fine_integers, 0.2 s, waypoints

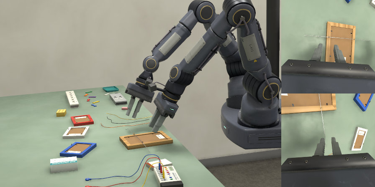R 562 27 77, 40 26 -88, 85 24 46, 19. L 469 235 80, 49 -6 -87, 27 -94 22, 32. Camera 447 1918 582, 4 -98 -22, -100 -3 -5
56209,2732,7722,17046,23228,6836,1852,46850,23544,7999,28559,4889,7359,3175

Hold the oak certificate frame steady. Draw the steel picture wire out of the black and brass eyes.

56752,3113,6441,16550,23177,6044,1852,47226,22725,6530,28837,5208,6675,3175
